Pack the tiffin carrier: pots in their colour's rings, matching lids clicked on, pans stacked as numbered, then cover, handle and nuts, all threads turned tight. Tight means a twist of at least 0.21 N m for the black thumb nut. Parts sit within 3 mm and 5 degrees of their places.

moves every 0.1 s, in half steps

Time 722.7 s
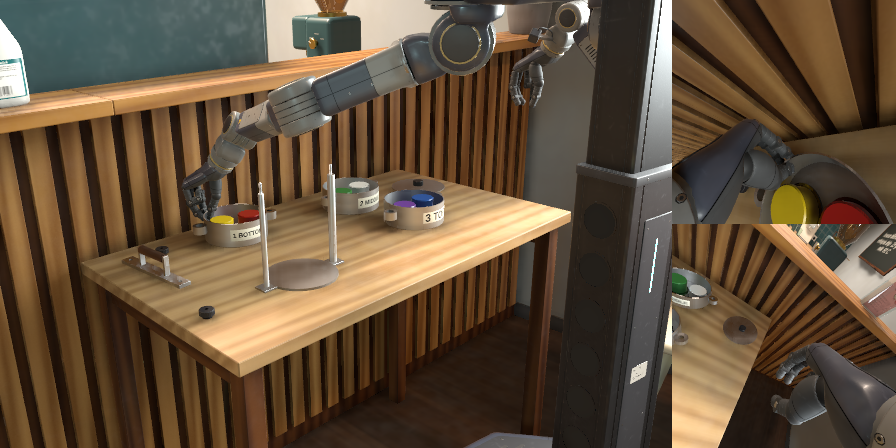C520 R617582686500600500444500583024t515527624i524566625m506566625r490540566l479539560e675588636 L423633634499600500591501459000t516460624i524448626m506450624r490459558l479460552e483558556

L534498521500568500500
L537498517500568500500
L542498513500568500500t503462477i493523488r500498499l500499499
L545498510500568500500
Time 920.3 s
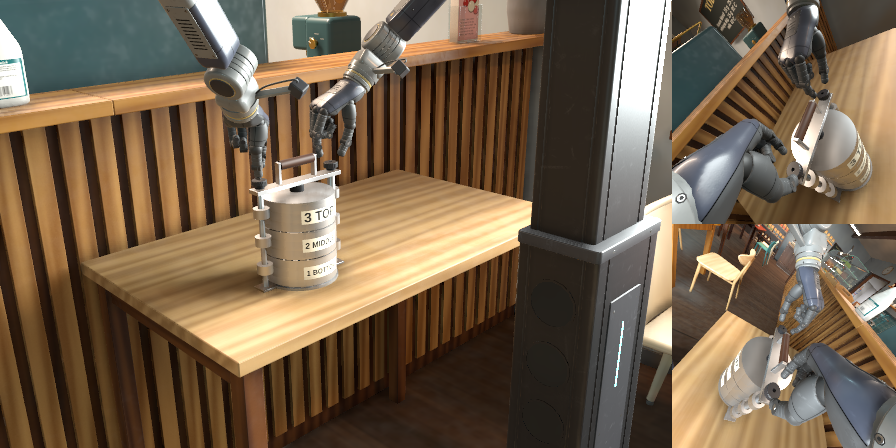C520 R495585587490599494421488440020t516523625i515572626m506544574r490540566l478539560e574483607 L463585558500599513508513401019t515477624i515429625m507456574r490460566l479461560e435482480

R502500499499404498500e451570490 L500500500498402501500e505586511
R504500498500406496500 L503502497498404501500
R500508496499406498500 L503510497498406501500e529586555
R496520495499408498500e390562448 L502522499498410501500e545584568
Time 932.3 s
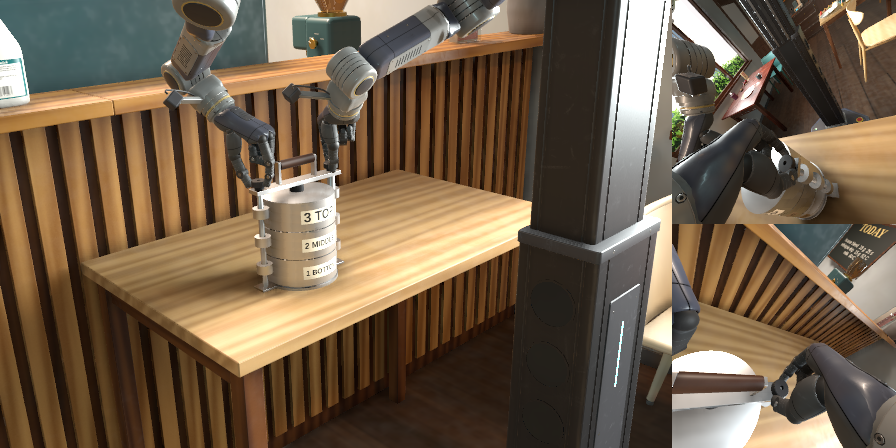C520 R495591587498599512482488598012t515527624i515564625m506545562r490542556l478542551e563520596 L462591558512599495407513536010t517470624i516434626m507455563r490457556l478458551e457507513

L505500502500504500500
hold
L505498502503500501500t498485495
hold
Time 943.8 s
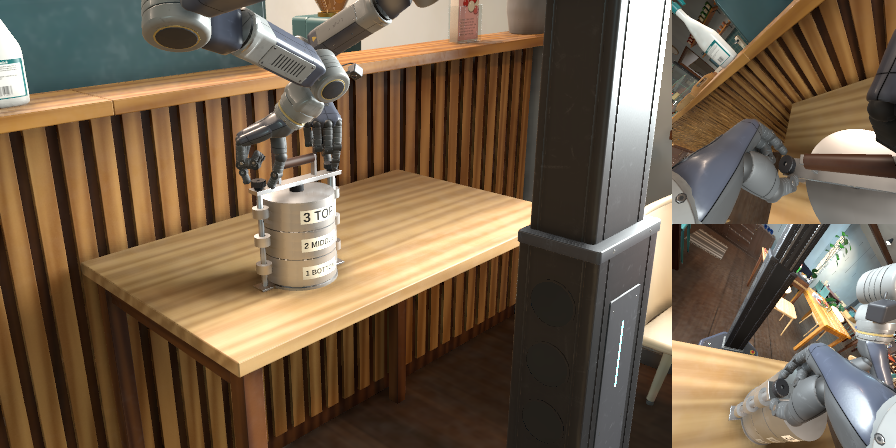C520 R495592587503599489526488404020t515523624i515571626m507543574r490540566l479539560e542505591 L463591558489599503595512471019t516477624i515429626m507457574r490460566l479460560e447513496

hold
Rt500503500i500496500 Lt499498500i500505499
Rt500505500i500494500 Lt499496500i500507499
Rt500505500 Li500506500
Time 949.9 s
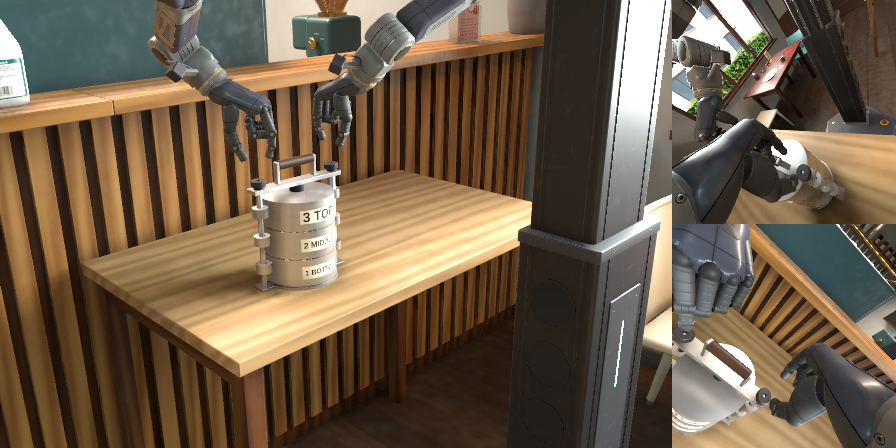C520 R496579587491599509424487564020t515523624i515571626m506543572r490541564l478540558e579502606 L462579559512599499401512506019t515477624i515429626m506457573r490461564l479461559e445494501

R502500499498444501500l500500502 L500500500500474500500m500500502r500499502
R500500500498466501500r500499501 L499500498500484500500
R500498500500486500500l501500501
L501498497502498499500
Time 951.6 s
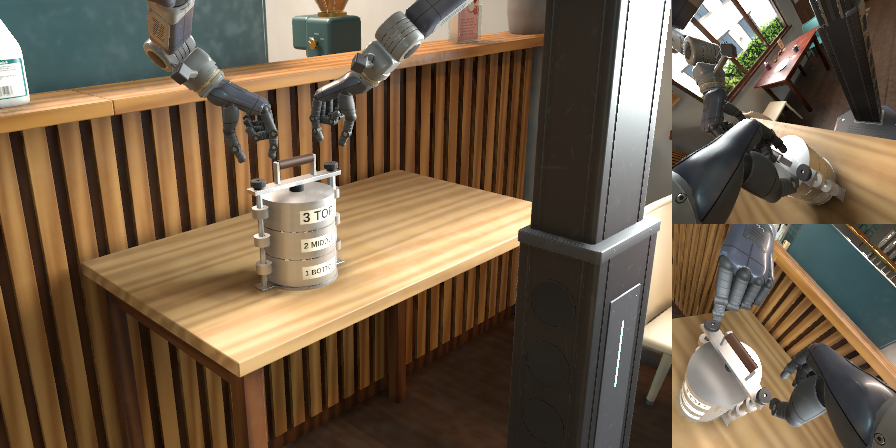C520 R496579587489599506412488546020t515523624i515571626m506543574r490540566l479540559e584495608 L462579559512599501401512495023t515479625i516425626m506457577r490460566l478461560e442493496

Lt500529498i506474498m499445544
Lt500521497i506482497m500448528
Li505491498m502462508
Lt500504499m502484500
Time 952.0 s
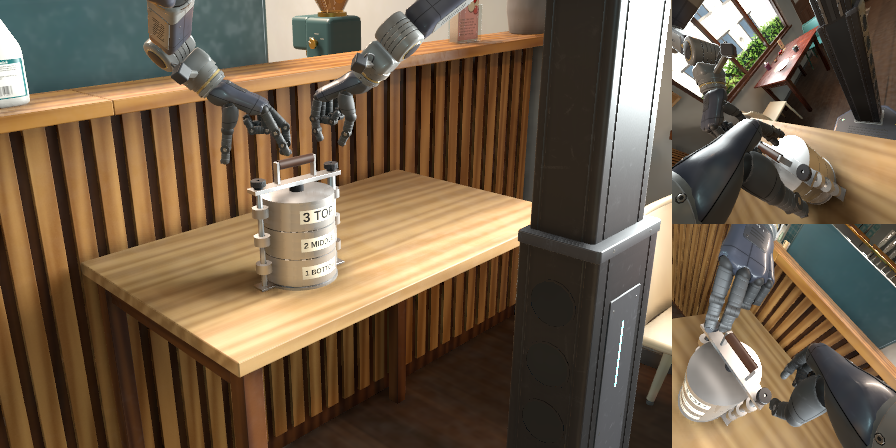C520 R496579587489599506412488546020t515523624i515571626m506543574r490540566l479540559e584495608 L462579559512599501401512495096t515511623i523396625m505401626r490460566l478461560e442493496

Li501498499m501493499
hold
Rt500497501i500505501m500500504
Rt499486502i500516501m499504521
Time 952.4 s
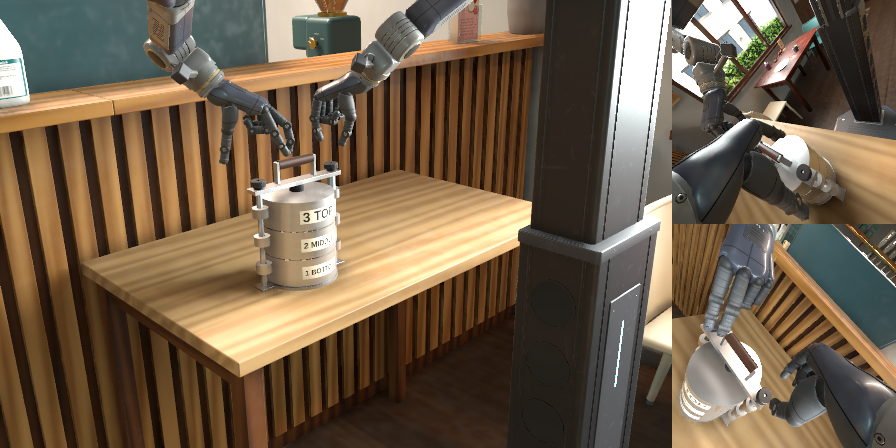C520 R496579587489599506412488546021t515522624i515572626m506543575r490540566l479540559e584495608 L462579559512599501401512495096t515512623i523398626m506394625r490460566l478461560e442493496

Rt500474501i503526500m498525543
Rt500471498i507527498m498548544
Rt500479496i505517497m499557527
Ri506509498m502535508
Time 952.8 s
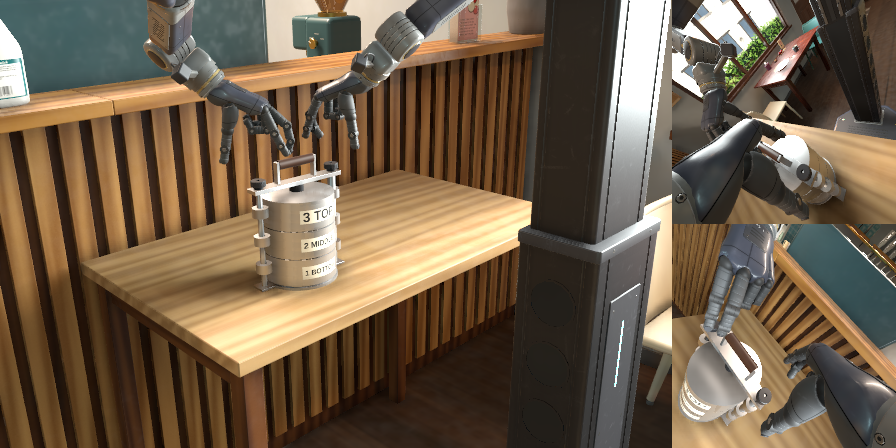C520 R496579587489599506412488546088t515492624i521602625m504587625r490540566l479540559e584495608 L462579559512599501401512495096t515512623i523399626m506394625r490460566l478461560e442493496

Rt500496499m502519500
hold
hold
hold
Rt500507501i500493501m501492500 Lt500493501i500505500m500508500
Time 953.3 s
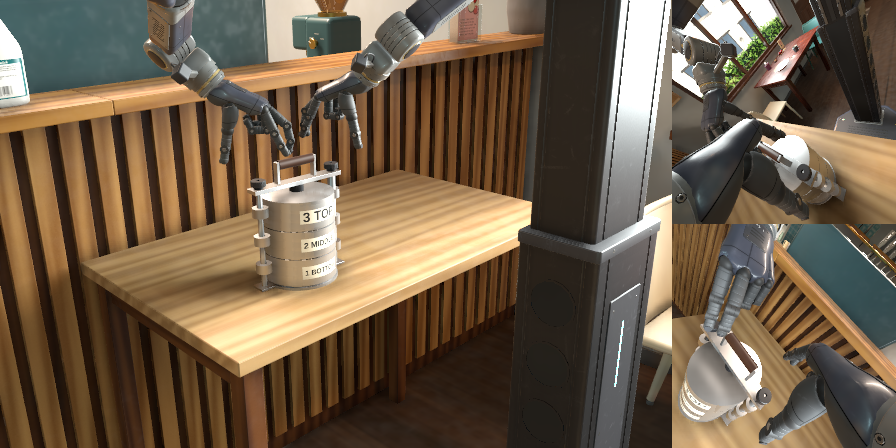C520 R496579587489599506412488546096t515488623i524606624m506606625r490540566l479540559e584495608 L462579559512599501401512495096t515512623i523399626m506394625r490460566l478461560e442493496

Rt500511501i500488501m501488500 Lt500489501i500509500m500512500
Rt500514501i500487501m500488500 Lt500486501m500512500
Rt500513500i500489500m500488500 Lt500488500m500512500
Rt500512500i500489500m500488500 Lt500488500i500506499m500512500
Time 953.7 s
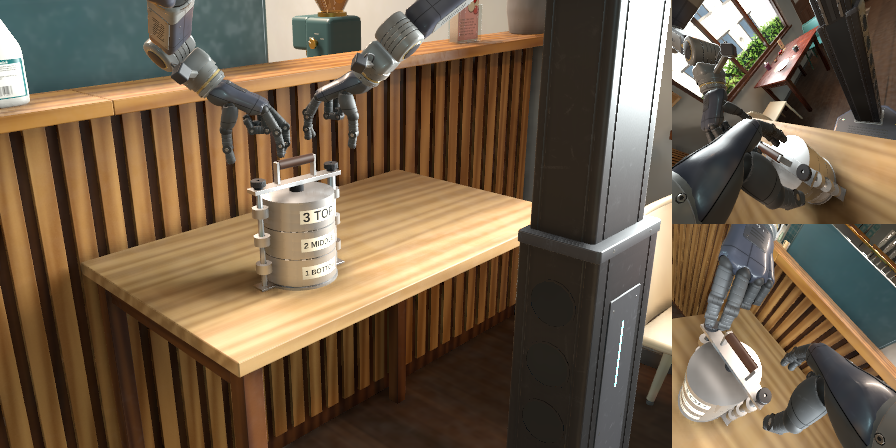C520 R496579587489599506412488546078t515501624i524593626m506594625r490540566l479540559e584495608 L462579559512599501401512495076t515499625i523408626m506406625r490460566l478461560e442493496

Rt500513500i500489500m500488500 Lt500487500i500509500m500512500
Rt500513500i500489500m500488500 Lt500488500i500510500m500512500
Rt500511500i500488500m500488500 Lt500489500i500510500m500512500
Rt500509500i500493500m500493500 Lt500491500i500511500m500507500
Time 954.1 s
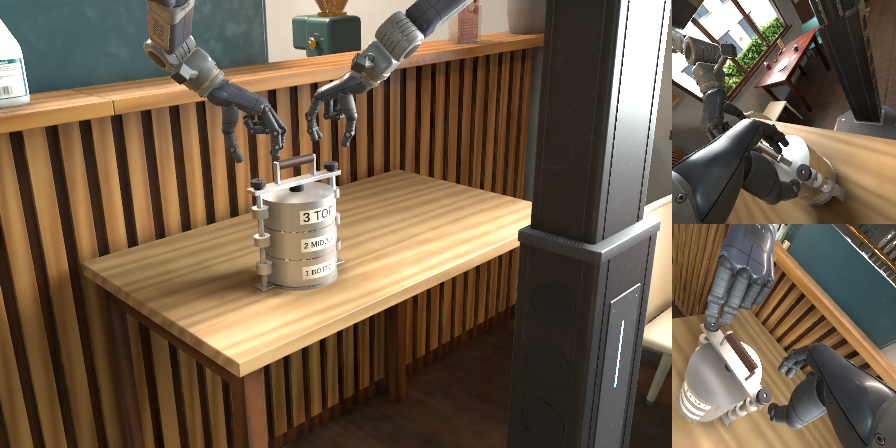C520 R496579587489599506412488546044t515518624i524576626m506576625r490540566l479540559e584495608 L462579559512599501401512495046t515483624i523419626m506424625r490460566l478461560e442493496

Rt500502499m500498499 Lt500498500i500511500m500505500
Rt500499500i500497500m500498500 Lt500498500i500506500m500503500
Rt500501500 Li500502499
Rt501508499i499495499m500495499r500500498l500500499 Lt500492499i500503499m500504499r500500499l501500499
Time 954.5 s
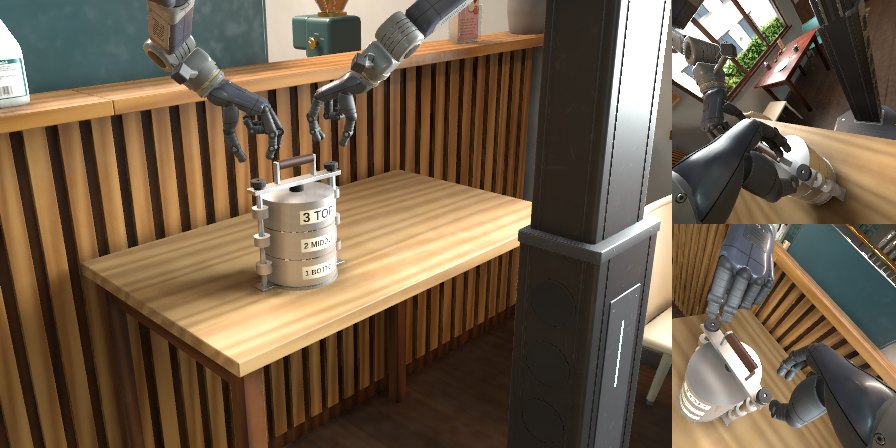C520 R496579587489599506412488546036t515520624i524571626m506572625r490540566l479540559e584495608 L462579559512599501401512495034t515479625i523429626m506429625r490460566l478461560e442493496

Rt500501500i500498500m500499500r500500501l500499500 Lt500499500i500502500m500501500r500500501l501500500
Rt500506499i500496499m500497499r500500499 Lt500494499i500504500m500503499r500500499l500500499
Rt499498501i500501500m500500501r500500501l500500501 Lt500502500i500499500m500499500r500500501l500500501
R501506497497500497500 L503506497499500503500
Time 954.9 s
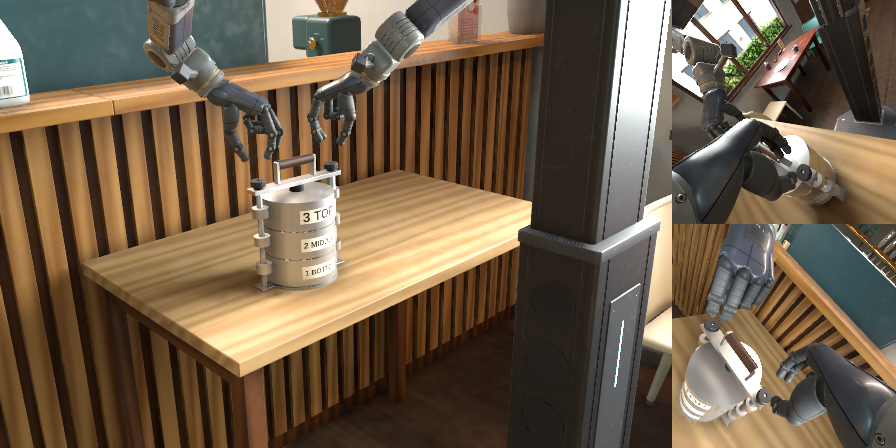C520 R496579587490599506412488546029t515525624i524568625m506569625r490540566l479539559e584495608 L462579559512599501401512495028t515474624i523431625m506431625r490460566l479461560e442493496

R499522498494500491500m500501501 L503522497499500509500
R498538501495500487500 L506538498500500515500
R497546499495500487500e460502497 L506544498500500517500l500500499
R499542498494500490500 L503544497501500513500
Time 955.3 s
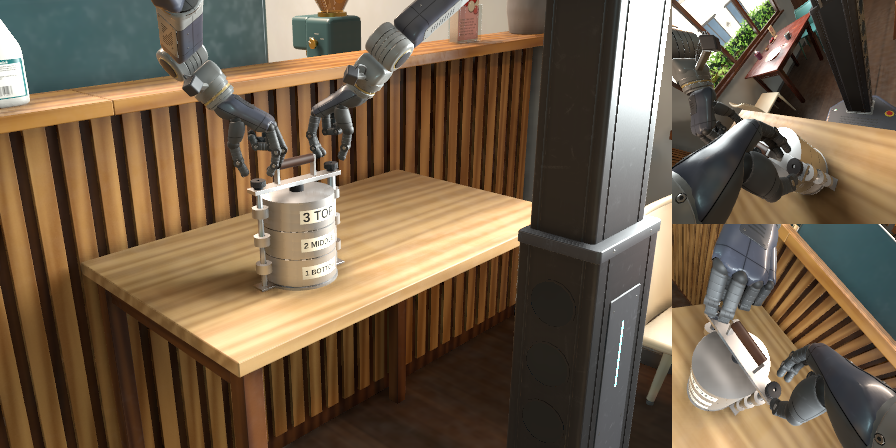C520 R495588587499600501411498546032t515523625i523570625m506570626r490540566l479539560e579495607 L462587559502600500400502495031t515476624i523430625m506430625r490460566l479461560e443494498

R501534497 L501536497500500506500
R503524497 L501524497
L503508497
R502502499
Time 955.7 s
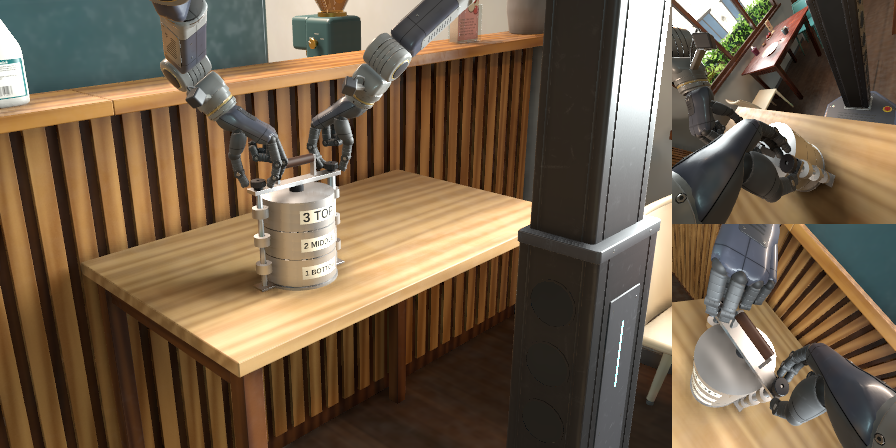C520 R496592587500600500411500546032t515523625i523570625m506570626r490540566l479539560e577498607 L462592559500600500400500495031t515476624i523430625m506430625r490460566l478461559e444497499

hold
hold
Rt500509500i500493500m500492500 Lt500493500i500507500m500507500
Rt500504499i500498500m500498499 Lt500495500i500505500m500503500
Rt501514497i500494499m500493498r500500498l500500499 Lt501488498i500505499m500505499r500499499l501500499
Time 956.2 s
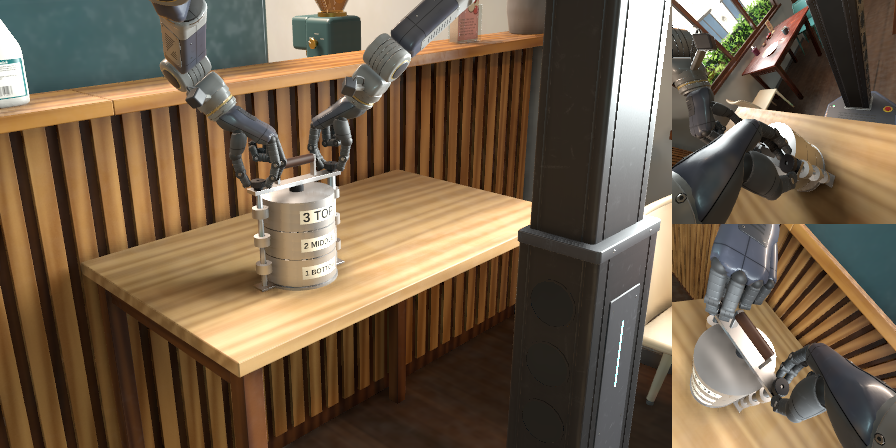C520 R496592587500600500411500546025t515527625i524567625m506566626r490540566l479539560e577498607 L462592559500600500400500495025t515473624i523433625m506434625r490460566l478461559e444497499

Rt503524491i499489496m499489495r500500497l501500497 Lt502477493i499509497m500509497r500500497l501500497
Rt504533487i498484495m499484494 Lt504468487i498514495m499514494
Rr500500497l501501497 Li498514495r500500497l501500497
Rr500500497 Lt504469487i498516495m499514494r500500497l501500498
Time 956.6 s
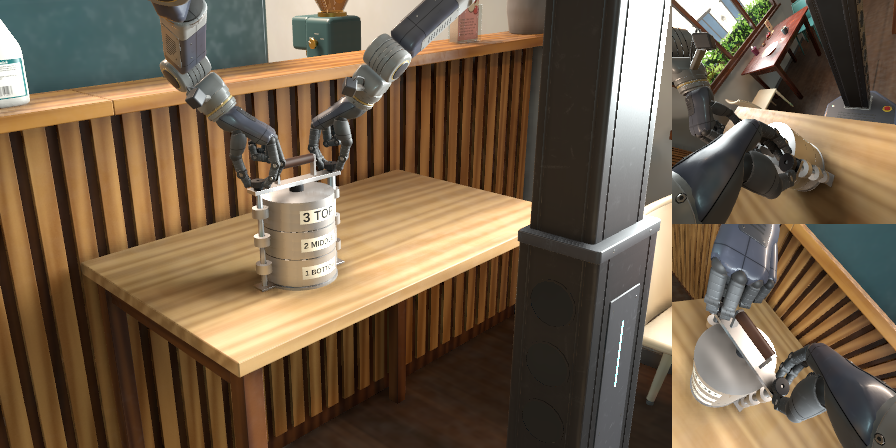C520 R496592587500600500411500546019t515530624i524565625m506564625r490540563l479539557e577498607 L462592559500600500400500495019t515470624i523435625m506436624r490460563l479461557e444497499

Rr500500497l500500498 Lr500500497l500500498
R502498499500504500500r500500497l500500498 L505498496499506498500r500500497l500500498
R502498499500514500500l500500498 L505498496499514498500r500500497l500500498
R502498499500526500500r500501497l500501498 L506500498500524500500
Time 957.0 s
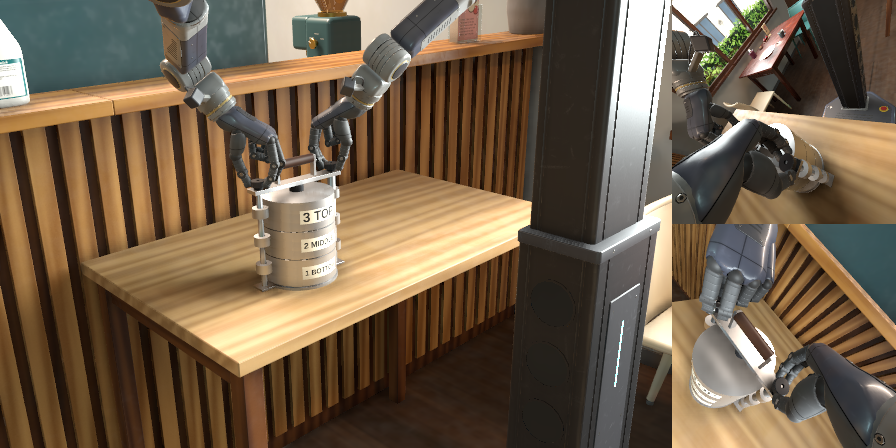C520 R496592587500600500414500550019t514530624i524565625m506564625r490540559l479540554e577499606 L462592559500600500400500500018t515470624i524435625m505437624r490460559l479461554e445498500

R502498499500536500500e484524493 L506498498500536500500r500499498l500499498
R502498499500544500500 L505498496500544500500e528526538
R502498499502546499500m500485493r500501499l500501498 L505500496498546501500
R502498499502546499500 L505498496498546501500r499499499l500499499
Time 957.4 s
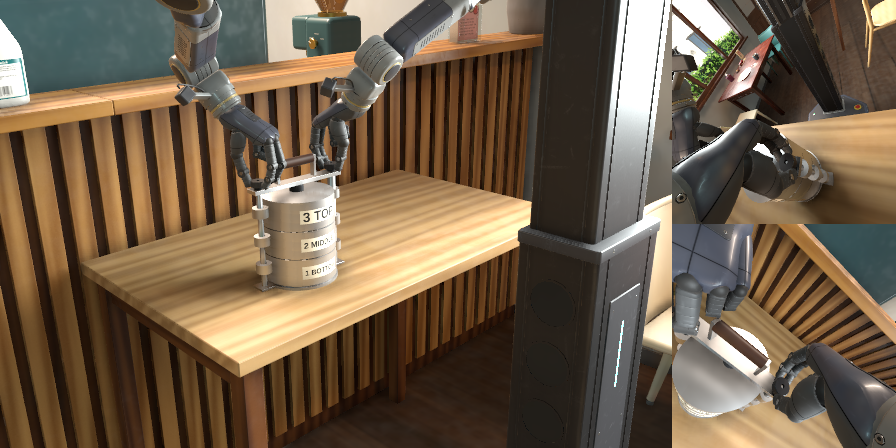C520 R496592586500600500433500574019t513530624i524564625m506564625r490541557l478541552e573506604 L462592559500600500404500529018t517470624i524435625m505437624r491459557l479460552e450501507

R502498499500546500500e472530485 L502498495500548500500
R502498499500542500500t508531487r499501499 L502500495499544498500
R502498499502532499500 L502498495498534501500t499470487m501512495r500498499l500499500
R502496499502522499500t511531487i497486495r499501499 L502498495500522500500
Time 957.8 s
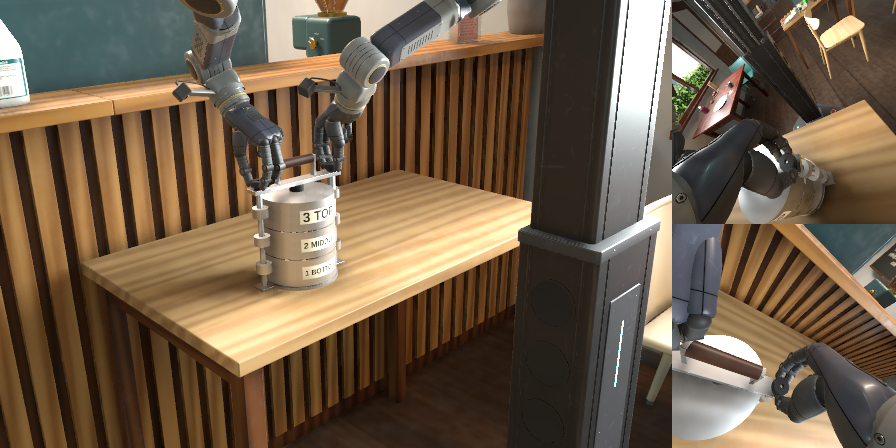C520 R496592587500600500458500591018t510531624i524564625m507564624r490542556l478542551e569512601 L462592559500600500418500557018t518469624i524435625m505438624r490458556l478459551e457503514

hold
hold
Rt510525490i497488496m498489495 Lt498475491i498513496m500509496
Rt504510498i499495499m499496499 Lt499490498i499505499m500504499
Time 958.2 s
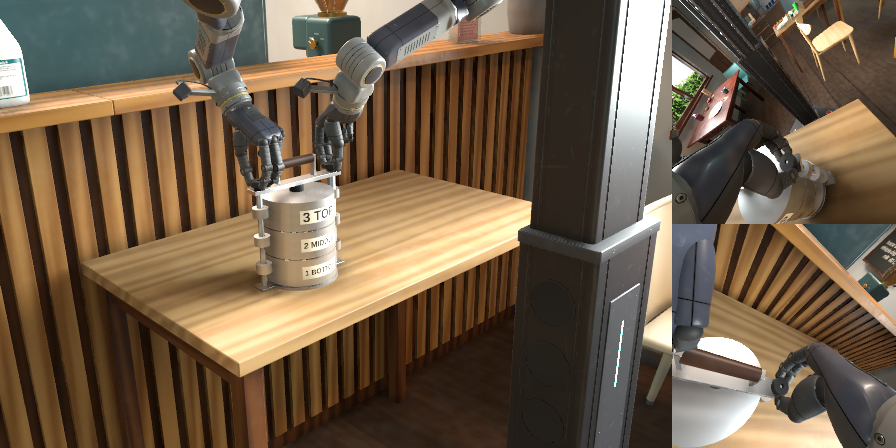C520 R496592587500600500462500592018t511531624i524564625m507563624r489542556l478542551e568513601 L462592559500600500421500561018t518470624i524435625m506438624r490457556l478458551e458503515

Rt500499500i500501500m500501500 Lt500501500i500499500m500499500
Rt500498500i500502500m501502500 Lt500502500i500498500m500498500
Rt500498500i500503500m501503500 Lt500502500i500497500m500497500
Rt500497500i500504500m501504500 Lt500503500i500496500m500496500
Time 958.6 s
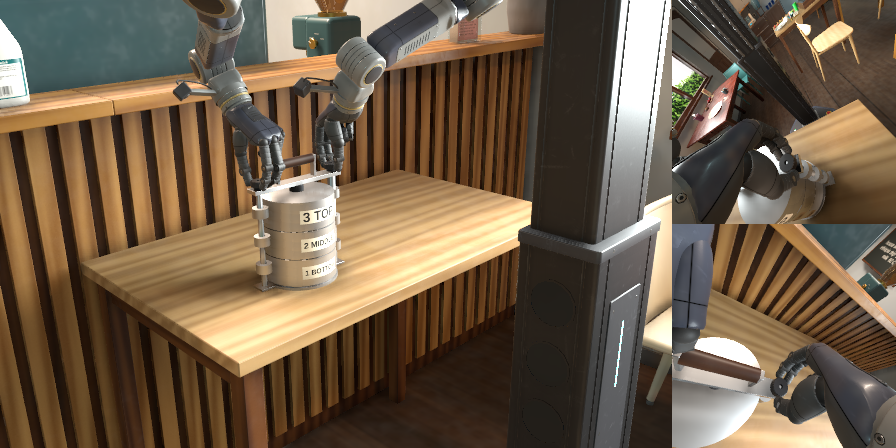C520 R496592587500600501462500592023t510528624i524566625m507565624r489542556l478542551e568513601 L462592559500600500421500561023t519473624i524433625m505436624r490457556l478458551e457503515

Rt502495500i500504500m500504500r500498503l500499501 Li500498500
Rt504496500i500502500r500498506l501498505 Lt500503500
Rr501498506l500499504 Lt498502500m500498500r500500503l500500503
R501500497500488500500t502500500m499501500r500500503l500499503 L503498497500488500500t497501500m501498501r500501504l501502505
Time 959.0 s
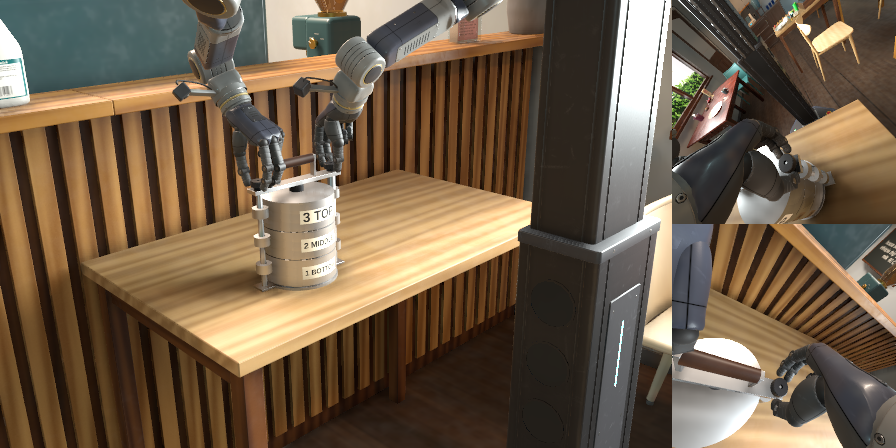C520 R496592587500600501462500592032t514523624i524570625m507569624r490540561l478540555e568513601 L462592559500600500421500561029t518476624i524431625m505432624r490457557l478458552e457503515

R501500497500474500500i499500500m499501500r500500502l501498503e513482510 L503498497500474500500r500502507l500501503
R501498497500460500500t501500500m499501500r500500502l501498503 L501498497500460500500i500499500l501502504
R501498497498446501500m500500501e531462518 L501498497501446502500r500500503l501501504
R501500497498440501500r500500502l500500502 L501498497501440502500r500500502l501501503
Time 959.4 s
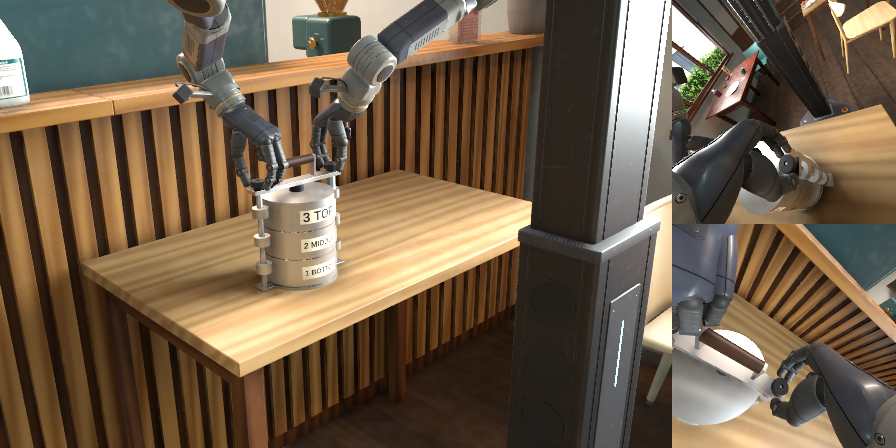C520 R496592587500600500437500577032t515523624i523570625m506570625r490540564l479538558e573507604 L462592558500600500406500535031t516476624i524430625m506430625r490459564l479461557e451501508

R501500497500440500500r500500502e526454515 L500500500500440500500r500501502l500500502
R502500499500452500500r500500502l500501501 L501502502500450500500r500501502
R501498502500466500500 L500502500500464500500r500501502
R502498499500480500500 L502500499500480500500t499500500
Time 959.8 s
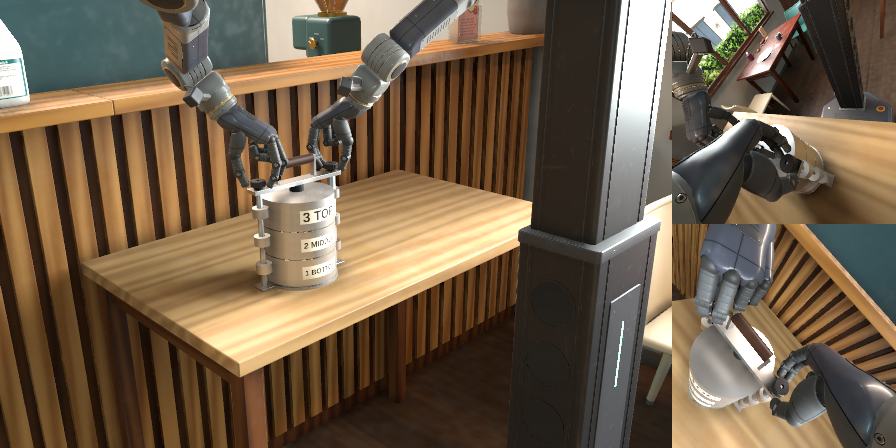C520 R496592587500600501413500549032t515523624i523570625m506570625r490540566l478539559e577499606 L462592559500600500400500499031t516476624i524430625m506430625r490460566l478461559e444500499

hold
L503500497
Lr500499500
Rt500502501i500498501m500496500 Lt500497500i500503500m500504500
Rt500511501i500490501m500489500 Lt500489500i500511500m500511500
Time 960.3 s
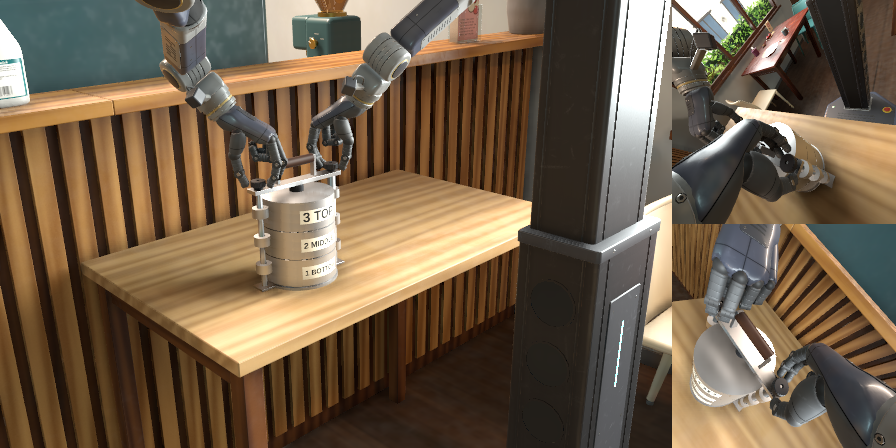C520 R496592587500600501411500546031t515523624i523570625m506569626r490540566l478539559e577498607 L462592559500600500400500496030t515476624i524430625m506431625r490460566l479461559e444500498

Rt500509500i500491500m500495500 Lt500493499i500503500m500503499r500500499
Rt501508498i500496498m500496498r500500499 Lt502483495i499508498m500507497r500500497l500500498
Rt502519493i499493496m499491495r500500497l501501498 Lt503472489i498512495m499512494
Rt503528489i498488495m499487494 Lt504469487i498515495m499514494r500500497l501500497
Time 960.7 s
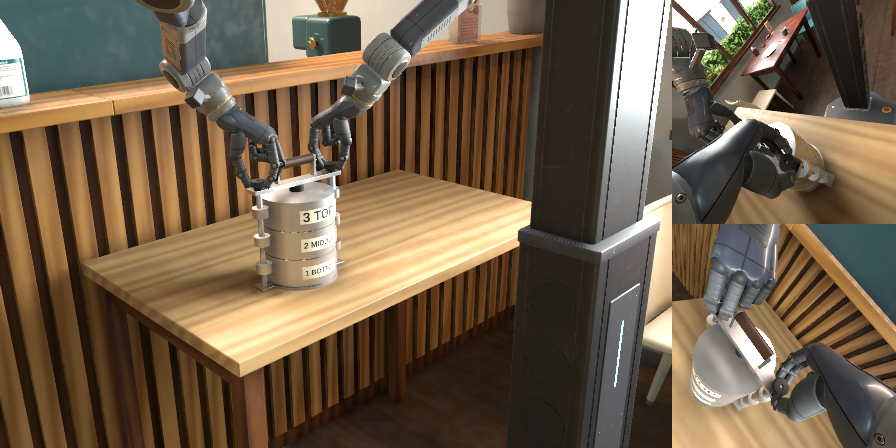C520 R496592587500600501411500546021t515529624i524565625m506565625r490540565l479539559e577498607 L462592559500600500400500496019t515470624i524435625m506436625r490460564l478461558e444500498

Rt502522492i498490497m500490496r500500497l501500497 Lt504468487i497516495m499515494r500500497
Rt502522492i498488497m500488496r500500497l500500498 Lr500500497l501499498
Rr500500497l500500498 Lr500500497l501499498
R499498498500508500500t503523492r500500497l500500498 L504498498500508500500r500500497l500500498
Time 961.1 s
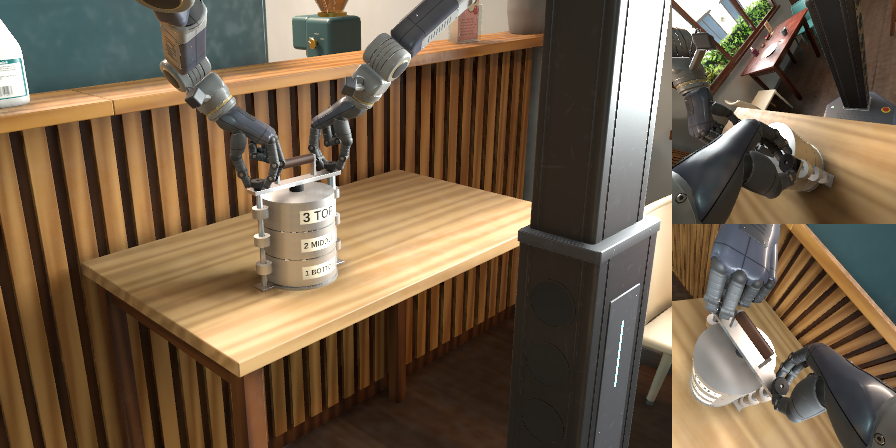C520 R496592587500600501411500546020t514530624i524565625m506564625r490540561l479540555e577498607 L462592559500600500400500496018t514470624i523436625m506437625r490460560l479460555e444500498

R499498498500516500500 L504498498500518500500t505468486l500500498
R501498497500526500500t504526490i498487496m500487494r500501497l500501498e490518496 L504500498500530500500r500499498l500500498
R502498499501534502500t504530488i498486495m499486493l500501498 L504500498500542500500
R502498499500538500500t504523492i498490497m499489495r500501498l500501498e484528492 L503498497500546500500
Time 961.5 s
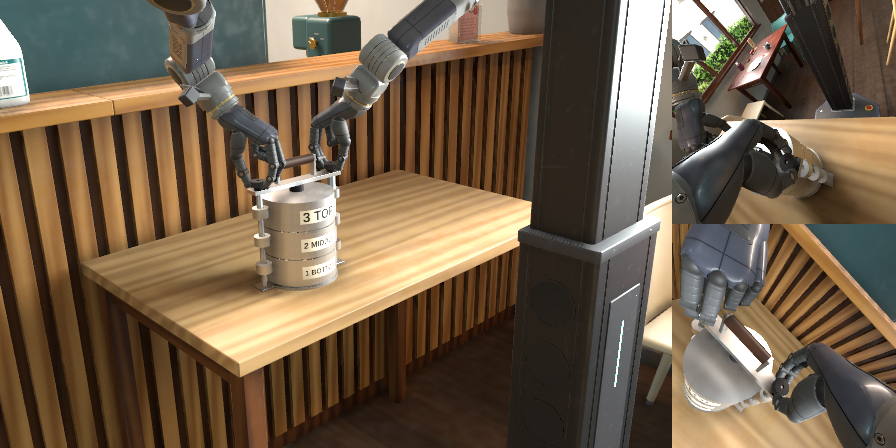C520 R495592587500600500419500559020t513529624i524564625m507564625r490540558l479540553e576503606 L462592559500600500401500513018t517470624i523435625m505438624r490460558l479460553e448501504

R502498499500540500500t506526490i498489496m499487494r500501498l500501498 L502498495500546500500t499469486i498517494m500512494r499499499l500499499
R503498501500540500500t508529489i498487496m500485494e478526489 L502498495500546500500
R503498501502538499500t510532487i498486495m500484493r499501499 L502498495500546500500t495469487m500511495r500499499l500499499
R503498501502532499500i497486495r499502499 L502498495500538500500
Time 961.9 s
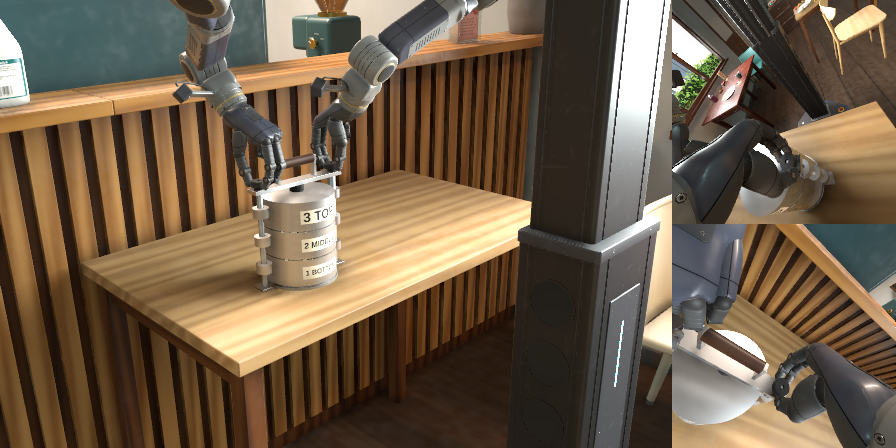C520 R495592586500600500443500582018t510530624i525562625m506564625r490542556l478542551e572509603 L462592559501600500413500550017t521469624i523434625m505439624r490458557l478459552e455503512

R503498501500524500500t511532486 L500498496500528500500
R503498501500514500500t512532486 L500498496500516500500t494469487m501511495r499499499
R503498501502506499500
L500498494499502503500t493470487
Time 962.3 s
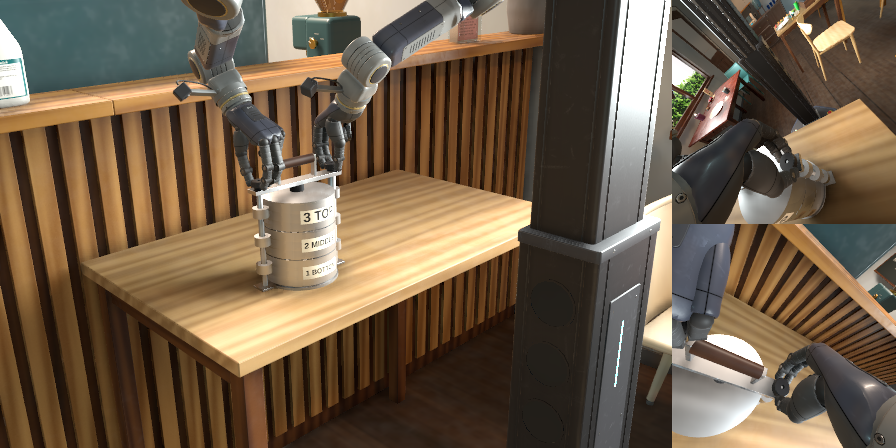C520 R495592586500600500452500588018t510530624i524562625m507564625r490543556l478542551e570511602 L462592559501600500420501560017t520469624i523434625m505439624r490458556l478459551e458503515

Rt513532486m499483492
Lt492469486
R501498497500500500500t514532486 L503498497500500500500
hold
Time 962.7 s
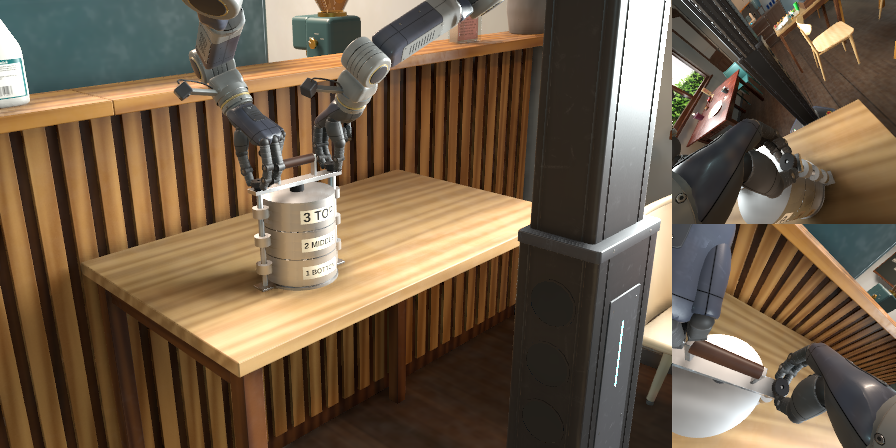C520 R496592587500600500452500588019t511530624i524563625m508564625r490543556l478542551e570511602 L462592559500600500420500560018t519469624i523434625m505438624r489458556l478459551e458503515

Lt492469486i499517494
Rt515533486
R501498497 L503498497500500500500t491469486
hold
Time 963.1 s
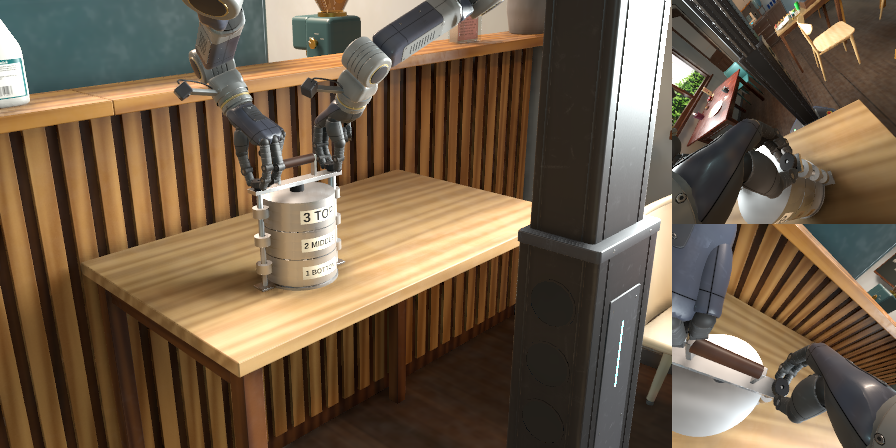C520 R496592586500600500452500588019t512530624i524563625m508564625r490543556l478542551e570511602 L462592559500600499420500560018t518469624i524435625m505438624r489458556l478459551e458503515

hold
L503498497
Rt514533485
Rt508518495i498493498m498491497 Lt495484495i499508498m500506498
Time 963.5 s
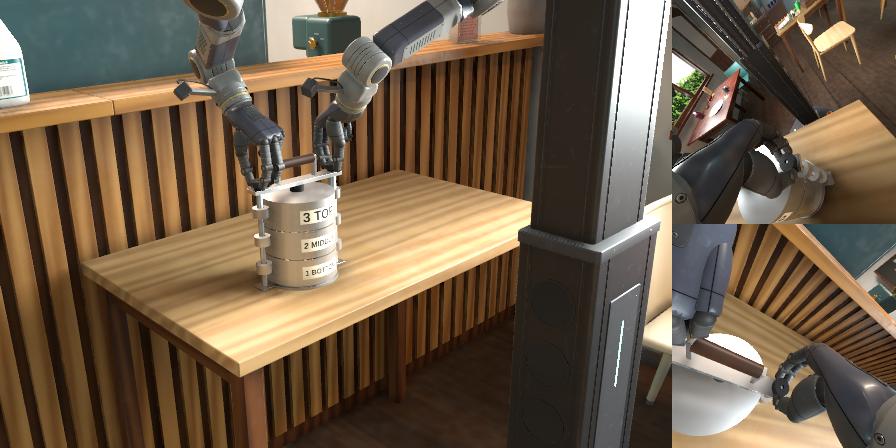C520 R496592586500600500452500588019t513529624i524563625m508564625r490543556l478542551e570511602 L462592559500600499420500560018t517469624i524435625m505438625r489458556l478459551e458504515

Rt499500500i500499500m500499500 Lt501500500i500501500m500501500
Rt499499500i500501500m500501500 Lt500501500i500498500m500499500
Rt500498500i500503500m501503500 Lt500502500i500497500m500497500
Rt501498500i500504500m501504500 Lt499502500i500496500m500496500
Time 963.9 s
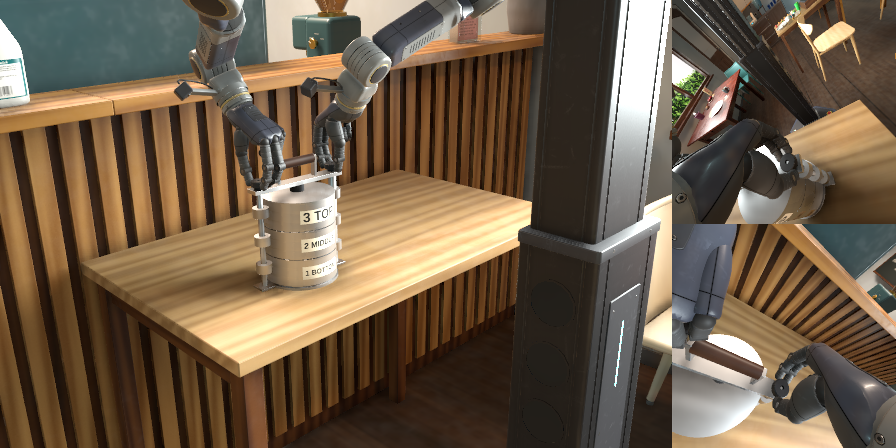C520 R496592586500600500452500588024t512526624i524564625m507565625r490543556l478542551e570511602 L462592559500600499420501560023t519473624i524433625m505436625r489458556l478459551e458503515

Rt502495500i500506500m500506500r500499502l500499501 Lt498505500i500496500m500494500r500501502l500501502
Rt502496500m499503500r501496503l501497503 Lt497504500i500498500m501495500r501503503l500501504
Rt502498500i499502500r500499505l501498505 Lr500502506l500501503
Rm499500500r500499504 Lr500501504l501501505
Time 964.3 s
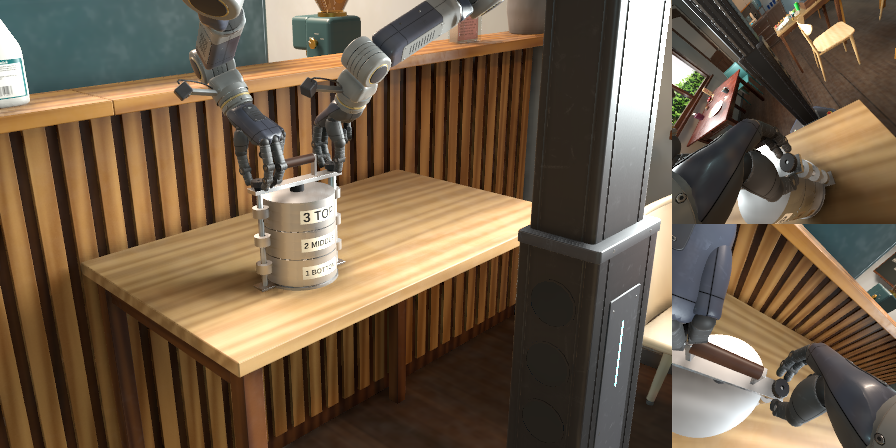C520 R496592586500600500452500588033t514522624i524570625m507570625r490540559l479539554e570511602 L462592559500600499420500560031t516477624i524429625m506430625r490460560l478460554e458504515

Rt501501500r500501505l500500502 Lt499500500r500500503l501501504
R502500499500494500500l500500502 L500498496500494500500r500500502l501501504
R502498499500484500500r500501503 L500498494502482499500r500500502
R502496499500472500500r500500502l500500502 L500498494502466499500r500500502
